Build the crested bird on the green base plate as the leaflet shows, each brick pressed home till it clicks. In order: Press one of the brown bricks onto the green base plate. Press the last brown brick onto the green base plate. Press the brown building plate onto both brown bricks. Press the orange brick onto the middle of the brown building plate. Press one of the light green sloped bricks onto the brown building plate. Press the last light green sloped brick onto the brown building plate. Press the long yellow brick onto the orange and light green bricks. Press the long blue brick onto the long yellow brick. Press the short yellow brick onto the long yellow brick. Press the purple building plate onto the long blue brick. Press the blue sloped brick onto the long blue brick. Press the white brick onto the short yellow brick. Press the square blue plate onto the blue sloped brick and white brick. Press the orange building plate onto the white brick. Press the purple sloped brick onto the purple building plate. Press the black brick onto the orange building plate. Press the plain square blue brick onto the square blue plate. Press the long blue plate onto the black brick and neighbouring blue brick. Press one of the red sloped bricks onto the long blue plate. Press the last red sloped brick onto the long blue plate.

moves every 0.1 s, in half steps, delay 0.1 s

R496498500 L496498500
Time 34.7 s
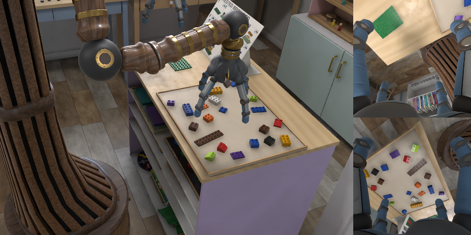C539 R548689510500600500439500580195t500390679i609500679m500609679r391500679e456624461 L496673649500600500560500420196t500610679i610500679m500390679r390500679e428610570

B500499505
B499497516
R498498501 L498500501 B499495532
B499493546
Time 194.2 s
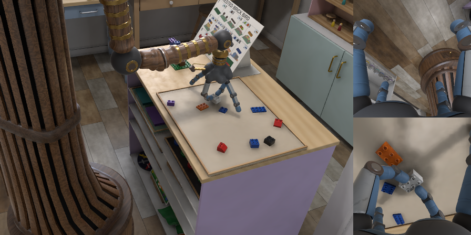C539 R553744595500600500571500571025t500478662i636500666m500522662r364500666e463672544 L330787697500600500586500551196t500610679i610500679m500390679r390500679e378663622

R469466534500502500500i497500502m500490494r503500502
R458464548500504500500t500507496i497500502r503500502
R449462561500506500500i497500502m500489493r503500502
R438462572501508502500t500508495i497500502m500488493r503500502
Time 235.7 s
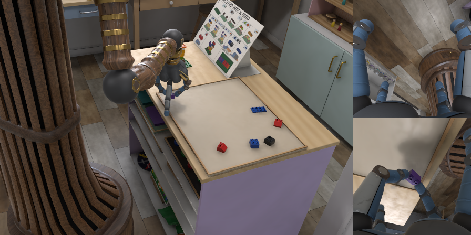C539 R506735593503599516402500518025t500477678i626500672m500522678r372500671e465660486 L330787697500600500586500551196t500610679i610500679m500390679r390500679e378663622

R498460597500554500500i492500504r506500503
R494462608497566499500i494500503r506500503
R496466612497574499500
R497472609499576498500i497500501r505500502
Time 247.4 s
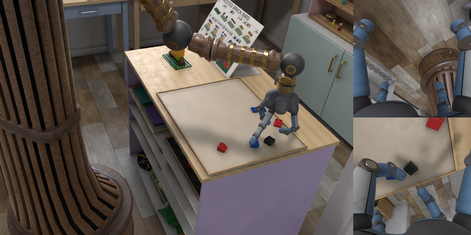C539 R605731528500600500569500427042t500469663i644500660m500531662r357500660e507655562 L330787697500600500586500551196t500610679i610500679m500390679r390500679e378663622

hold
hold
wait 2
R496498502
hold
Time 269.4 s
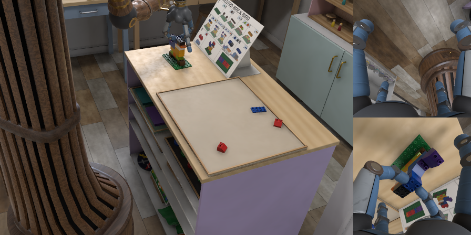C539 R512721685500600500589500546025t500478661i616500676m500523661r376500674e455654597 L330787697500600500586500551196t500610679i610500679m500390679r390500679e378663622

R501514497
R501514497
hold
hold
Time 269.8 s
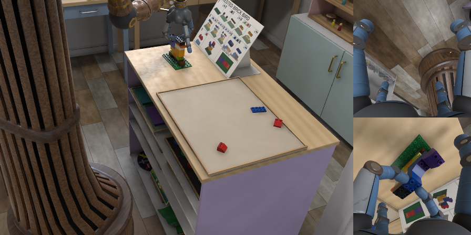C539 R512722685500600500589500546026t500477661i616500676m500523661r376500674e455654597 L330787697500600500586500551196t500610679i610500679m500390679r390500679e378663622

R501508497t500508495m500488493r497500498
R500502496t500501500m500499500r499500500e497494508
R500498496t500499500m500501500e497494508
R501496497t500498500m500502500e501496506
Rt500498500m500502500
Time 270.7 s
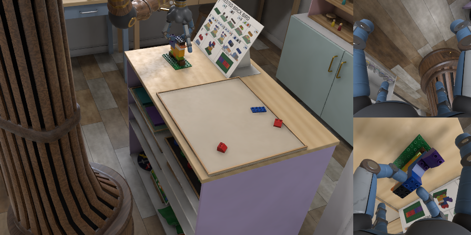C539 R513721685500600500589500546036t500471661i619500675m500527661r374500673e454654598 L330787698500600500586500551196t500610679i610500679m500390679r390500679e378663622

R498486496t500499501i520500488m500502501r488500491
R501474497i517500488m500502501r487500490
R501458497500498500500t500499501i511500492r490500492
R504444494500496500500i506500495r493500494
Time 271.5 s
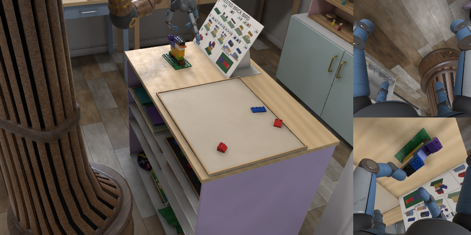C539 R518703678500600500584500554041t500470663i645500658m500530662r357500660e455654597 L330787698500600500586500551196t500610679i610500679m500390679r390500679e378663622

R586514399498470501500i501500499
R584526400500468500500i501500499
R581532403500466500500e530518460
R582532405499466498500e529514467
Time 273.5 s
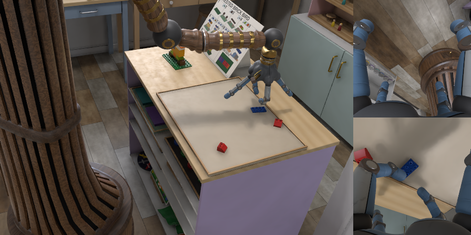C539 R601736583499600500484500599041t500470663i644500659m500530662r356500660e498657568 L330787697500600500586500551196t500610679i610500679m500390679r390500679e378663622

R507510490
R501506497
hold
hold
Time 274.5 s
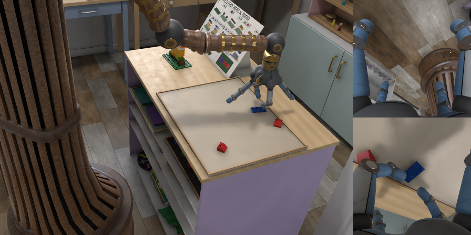C539 R602739582499600500484500599041t500470663i644500659m500530662r356500660e500657568 L330787697500600500586500551196t500610679i610500679m500390679r390500679e378663622

hold
hold
hold
R497508499
R499520498
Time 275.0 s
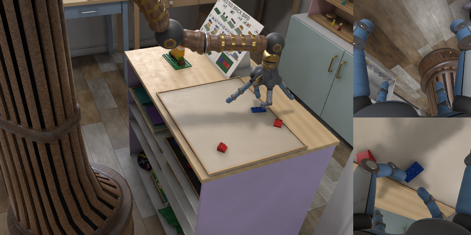C539 R602739582500600500484500599041t500470663i644500659m500530662r356500660e500657568 L330787697500600500586500551196t500610679i610500679m500390679r390500679e378663622

R499530498
R500536500
R497534499
R497524499t500501500i502500498m500499501r498500498
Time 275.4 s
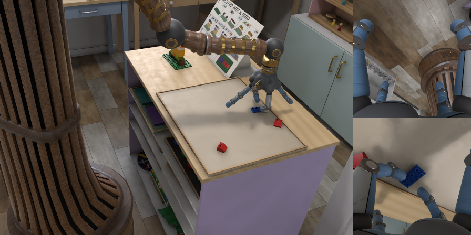C539 R603746582499600500484500599041t500470663i644500659m500530662r356500660e501656567 L330787697500600500586500551196t500610679i610500679m500390679r390500679e378663622

R497514499501500497500t500503499i501500499m500497499
R497506499t500501500i502500498m500499500
R496502500i504500497r496500496
hold
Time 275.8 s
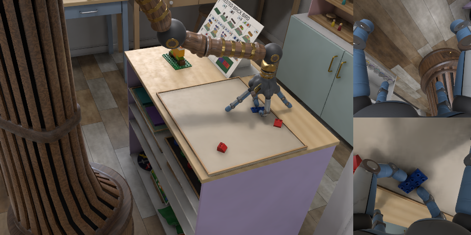C539 R603750582500600500484500599037t500471662i643500660m500529662r358500661e502656567 L330787697500600500586500551196t500610679i610500679m500390679r390500679e378663622

R497498499i502500498
Rr497500497
Rt500503500m500498500
Rt500508500m500492500
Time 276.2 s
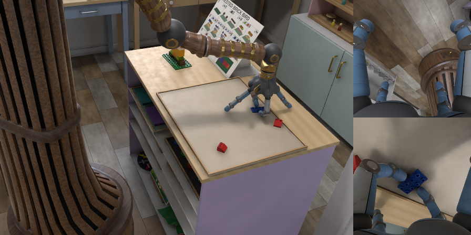C539 R602750582500600500484500599038t500471663i646500657m500529662r358500661e502656567 L330787697500600500586500551196t500610679i610500679m500390679r390500679e378663622

R497496499t500501499m500498499
Rt500506496i495500504m500490494r498500499
Rt500504500i500500499m500497500r496500496
Rt500503501i501500499r496500496
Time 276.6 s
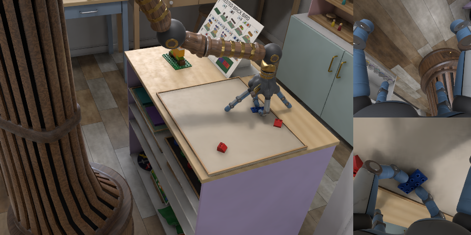C539 R602750582500600500484500599026t500477661i644500659m500522660r358500661e502656567 L330787697500600500586500551196t500610679i610500679m500390679r390500679e378663622

Rt500501499i502500499m500498499r498500498
Rt500506494i497500503m500488491r505500504
Rt500512490i493500506m500480483r508500506
Rt500513490i492500506m500479483r508500506
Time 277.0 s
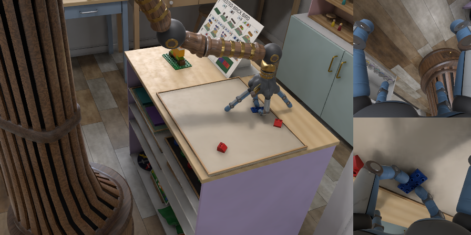C539 R602750582500600500484500599025t500477661i644500660m500522661r358500660e502656567 L330787697500600500586500551196t500610679i610500679m500390679r390500679e378663622

Rt500515490i492500506m500477483r508500506
Ri492500506r508500505
Ri492500505r508500505
Ri492500505m500477482r508500505
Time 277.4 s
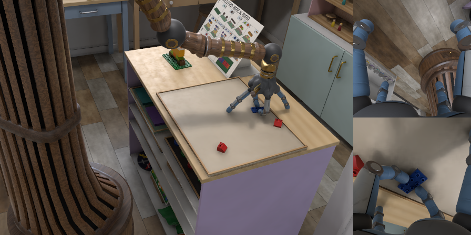C539 R602750582500600500484500599025t500478662i635500666m500522662r368500668e502656567 L330787697500600500586500551196t500610679i610500679m500390679r390500679e378663622

Ri492500505r508500504
R497496499i492500505r507500504
R498488501i492500505r507500504
R494482505i492500505
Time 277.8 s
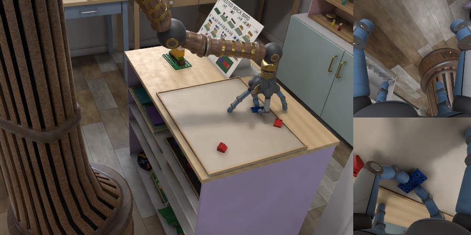C539 R602749582499600500484500599025t500477663i628500670m500522662r378500673e502656567 L330787697500600500586500551196t500610679i610500679m500390679r390500679e378663622

R486476508i492500505r505500503
R473470519500502500500i491500504r505500503
R461464531500506500500
R446462545500512500500i495500502
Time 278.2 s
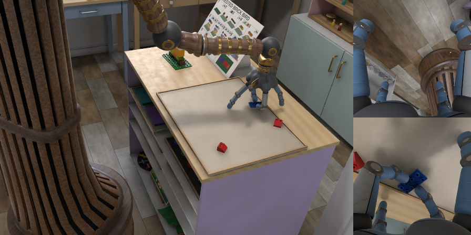C539 R599744585500600500485500599025t500477663i619500675m500522662r383500676e498658567 L330787697500600500586500551196t500610679i610500679m500390679r390500679e378663622

R435460556500516500500
R424460565500520500500
R414460572501526502500
R409460575501530502500e445514505
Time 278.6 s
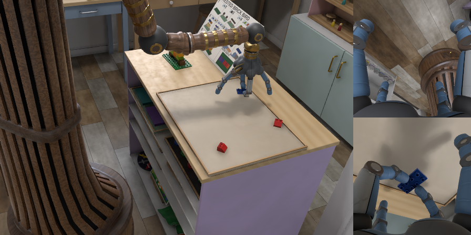C539 R584735598501600500499500600025t500477663i616500677m500522662r384500677e485663567 L330787697500600500586500551196t500610679i610500679m500390679r390500679e378663622

R410462577501532502500
R410464578502534504500
R411464576502536504500
R411464576501538502500
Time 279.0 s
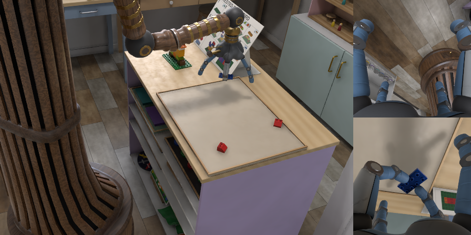C539 R562726617501600500528500596025t500477663i616500677m500522662r384500677e471667565 L330787697500600500586500551196t500610679i610500679m500390679r390500679e378663622

R410464577501538502500
R410462578502538504500
R415462579500538504500
R418462581499538503500
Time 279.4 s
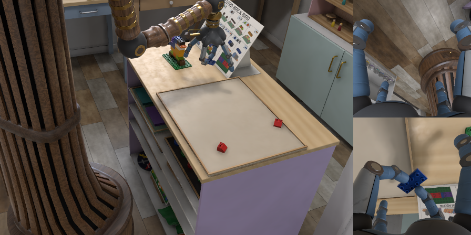C539 R545719632501600500551499586025t500477663i616500677m500522662r384500677e466667566 L330787697500600500586500551196t500610679i610500679m500390679r390500679e378663622

R420464585501538502500
R424462590501536502500
R430462592501534502500e477478565
R439462596501530502500
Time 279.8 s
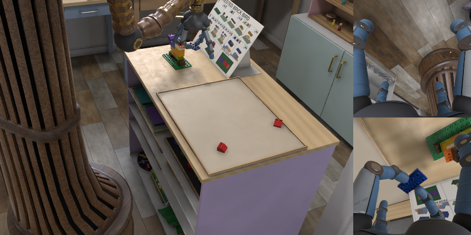C539 R528711652501600500574500568025t500477663i616500677m500522662r384500677e462665573 L330787697500600500586500551196t500610679i610500679m500390679r390500679e378663622

R449468600501526502500
R460480595500522500500
R467496581500518500500
R476518557502514499500
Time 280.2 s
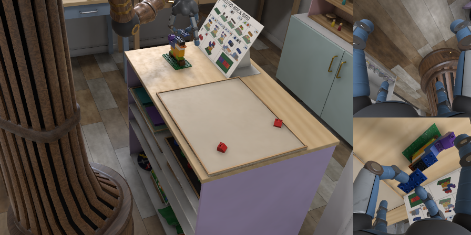C539 R517705674500600499586501552025t500477663i616500677m500522662r384500677e458658590 L330787698500600500586500551196t500610679i610500679m500390679r390500679e378663622

R485534535502510499500
R493536514503506501500
R499528503
R501520497
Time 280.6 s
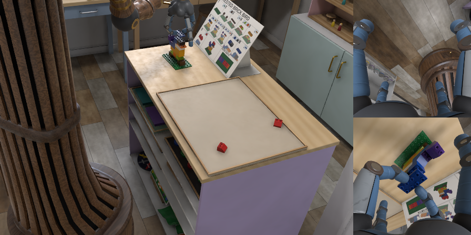C539 R514713681500600499589501546025t500477663i616500677m500522662r384500677e457655595 L330787698500600500586500551196t500610679i610500679m500390679r390500679e378663621

R501510497
R501504497
hold
hold
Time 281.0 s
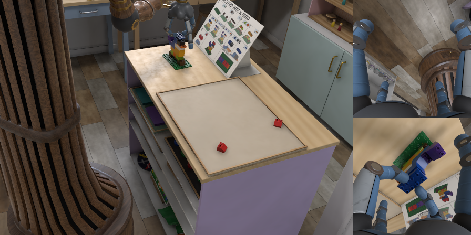C539 R514715681500600500589500546025t500477663i616500677m500522662r384500677e457655595 L330787697500600500586500551196t500610679i610500679m500390679r390500679e378663622

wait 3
R502498495
hold
hold
R501500497
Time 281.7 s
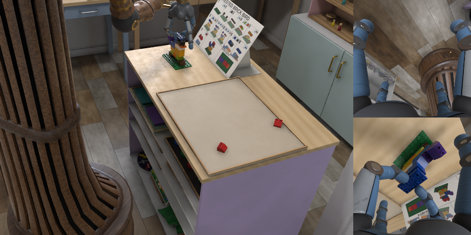C539 R514715681500600500589500546025t500477663i616500677m500522662r384500677e457656594 L330787698500600500586500551196t500610679i610500679m500390679r390500679e378663622

hold
hold
R501504497
R502508499
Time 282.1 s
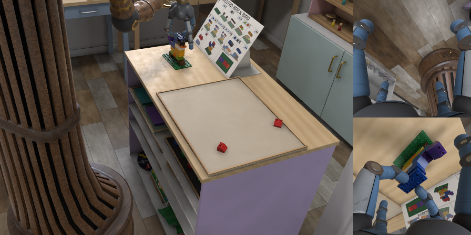C539 R514715681500600500589500546025t500477663i616500677m500522661r384500677e457656594 L330787698500600500586500551196t500610679i610500679m500390679r390500679e378663622

R501508497
R499506498
R500504496
R502502495
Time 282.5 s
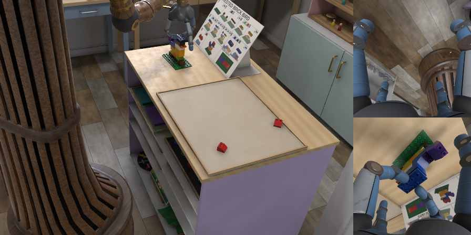C539 R514717681500600500589500546025t500477663i616500677m500522661r384500677e458656594 L330787698500600500586500551196t500610679i610500679m500390679r390500679e378663622

R502500499
R503500501
R500500500
R496500500
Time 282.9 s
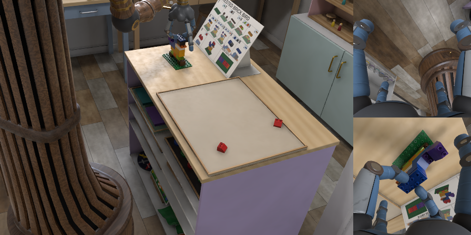C539 R515717681500600500589500546025t500477663i616500677m500522661r384500677e458656594 L330787697500600500586500551196t500610679i610500679m500390679r390500679e378663622

R495500498
R498500495
R500502496
R503504497
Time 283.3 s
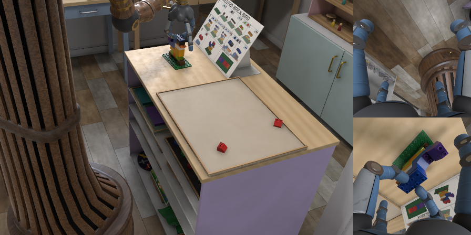C539 R514717681500600500589500546025t500477663i616500677m500522662r384500677e457656594 L330787698500600500586500551196t500610679i610500679m500390679r390500679e378663622

R503512497
R503520497
R503526497
R501530497t500516488m500479485
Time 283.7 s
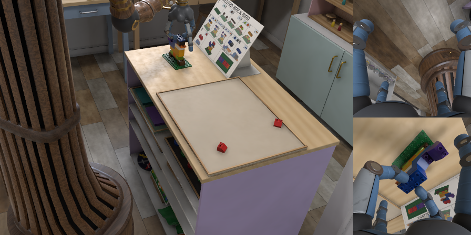C539 R514718681500600500589500546025t500477663i616500677m500521660r384500677e458656594 L330787697500600500586500551196t500610679i610500679m500390679r390500679e378663622

R500530496
R503528497
Rt500515491
hold
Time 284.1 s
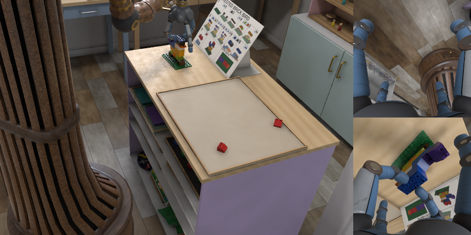C539 R514719681500600500589500546026t500477660i616500677m500523660r384500677e458655594 L330787697500600500586500551196t500610679i610500679m500390679r390500679e378663622

hold
R503514497t500508497m500488494
R502504495t500501500m500499500
R502498495t500499500m500501500
R502492495t500498500m500502500
R500492496t500497500m500503500
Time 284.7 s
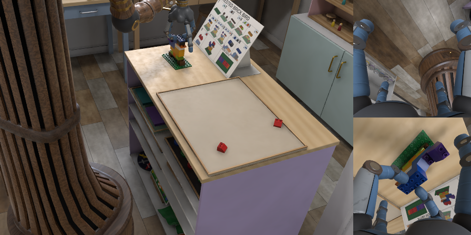C539 R514719681500600500589501546026t500477660i616500677m500523660r384500677e458656594 L330787698500600500586500551196t500610679i610500679m500390679r390500679e378663622

Rt500497501i507500497m500504501r493500497
Rt500496502i516500491m500505502r483500491
Rt500496502i517500490m500505502r481500489
R501498497i516500490m500504502r484500490
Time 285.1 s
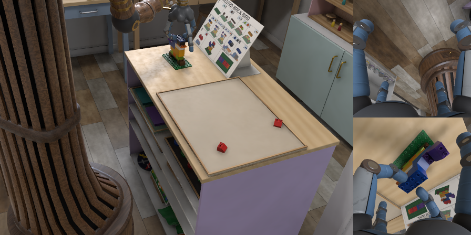C539 R514718681500600500589500546035t500472661i626500672m500527661r373500672e458656594 L330787697500600500586500551196t500610679i610500679m500390679r390500679e378663622

R501488497t500498501i513500491r487500490
R500478491i510500492r490500491
R499470474i508500494r495500496
R498472453500498500500i505500496r494500494
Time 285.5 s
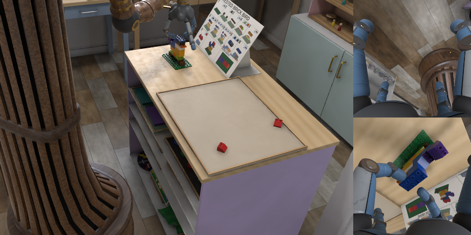C539 R514716681500600500589500546041t500470663i640500662m500530662r361500663e458656593 L330787698500600500586500551196t500610679i610500679m500390679r390500679e378663622

R498480428500496500500
R497492407498494501500
R498504389498492501500i503500497r497500497
R500512379499490503500r497500498
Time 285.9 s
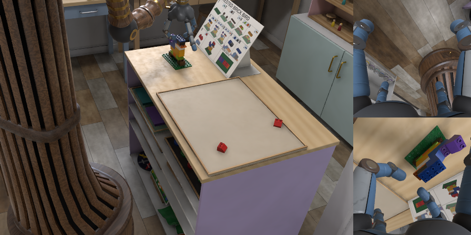C539 R514711666500600500588500548041t500470663i643500660m500530662r360500662e456662581 L330787698500600500586500551196t500610679i610500679m500390679r390500679e378663622

R506516374499490503500
R512516373498488501500r495500496
R520518374498486501500r496500496
R525518376498486501500r497500497
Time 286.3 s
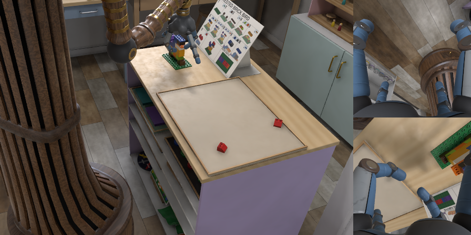C539 R515714639500600500583500555041t500470663i644500660m500530662r357500660e458670556 L330787697500600500586500551196t500610679i610500679m500390679r390500679e378663622

R530516378498486501500r497500497
R535516379501486502500
R537516380501486502500e511496405
R538514381498484501500r496500496e511492409
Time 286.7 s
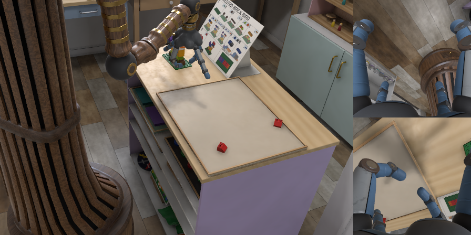C539 R522718612500600500576500564041t500470663i644500660m500530662r357500660e460672532 L330787697500600500586500551196t500610679i610500679m500390679r390500679e378663622

R541514382498484501500
R541516382500486500500
R541514382500486500500r497500497
R539514383499484498500
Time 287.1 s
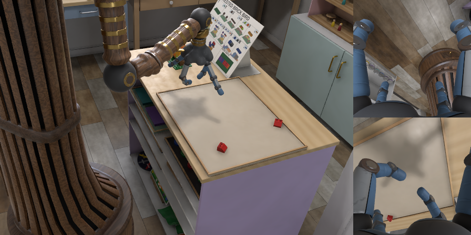C539 R532721583500600500567500574041t500470663i644500660m500530662r357500660e460668507 L330787697500600500586500551196t500610679i610500679m500390679r390500679e378663622

R539514383499486498500r497500497
R539514383500486500500e498476433
R539514383500486500500e499474436
R541514382499488498500r497500497e498476442
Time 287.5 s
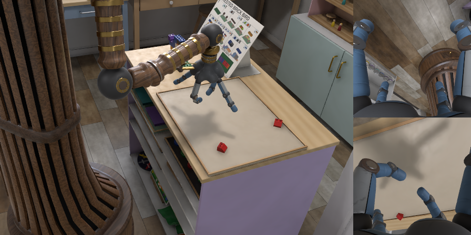C539 R540724560500600500559500581041t500470663i644500660m500530662r358500661e459664495 L330787697500600500586500551196t500610679i610500679m500390679r390500679e378663622

R541516382499490498500e497476446
R538518386500490500500
R534522396500490500500r497500497
R527524411499492498500
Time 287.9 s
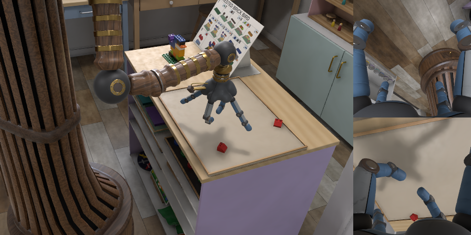C539 R549728535499600500551500586041t500470663i644500660m500530662r359500662e459659483 L330787697500600500586500551196t500610679i610500679m500390679r390500679e378663622

R521526431499496498500r497500497
R516526449499498498500r497500497
R509526467499498498500r494500494
R503524483
